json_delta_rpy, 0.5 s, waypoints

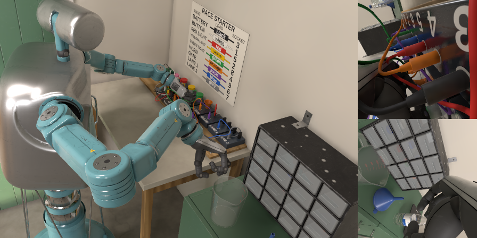R 477 -370 296, 4 -50 -87, 100 9 0, 12, tips 17 28 107, 17 66 108, 7 43 74. L 641 426 70, 87 12 -47, -16 99 -4, 1, tips 17 -35 106, 19 -56 108, 7 -45 62. Base. Camera 174 -1029 994, 22 79 -58, 98 -20 9

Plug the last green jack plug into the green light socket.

{"right": {"position": {"x": 0.1, "y": 0.1, "z": 0.0}, "thumb": {"thumb_x": -0.1, "thumb_y": -0.1, "thumb_z": 0.0}, "index": {"index_x": -0.2, "index_y": 0.6, "index_z": 0.3}, "middle": {"middle_x": 0.0, "middle_y": 0.0, "middle_z": 0.1}}, "left": {"position": {"x": 0.0, "y": 0.9, "z": -5.9}, "rotation": {"roll": 0.2, "pitch": -0.2, "yaw": 7.0}, "grip": 0.00, "thumb": {"thumb_x": 1.9, "thumb_y": -12.7, "thumb_z": -7.1}, "index": {"index_x": 3.1, "index_y": 12.4, "index_z": -7.8}, "middle": {"middle_x": 0.0, "middle_y": 0.0, "middle_z": -0.1}}}
